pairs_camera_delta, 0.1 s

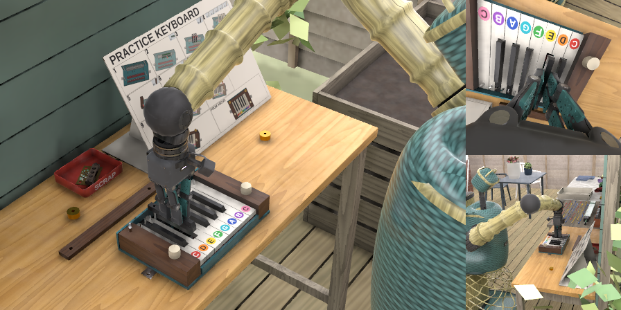R -114 106 1451, 0 79 61, -60 49 -63, 10. Camera 1049, 0 -79 -61

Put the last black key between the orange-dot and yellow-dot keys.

position x=+0 y=+4 z=+3 grip=-10
